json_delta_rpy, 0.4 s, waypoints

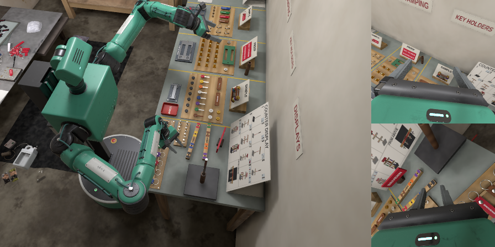R 523 -80 128, 55 -10 -83, -58 -76 -30, 37. L 627 449 448, 81 30 -51, 35 -94 0, 110. Base. Camera 651 -632 1299, -8 51 -85, 98 17 1

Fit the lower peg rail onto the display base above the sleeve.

{"right": {"position": {"x": -8.0, "y": 103.3, "z": -9.3}, "rotation": {"roll": 6.1, "pitch": 14.1, "yaw": -23.3}}, "left": {"position": {"x": 0.0, "y": 0.0, "z": -0.2}}, "base": {"forward": -0.1, "left": 0.1, "turn_left": 0.0}}
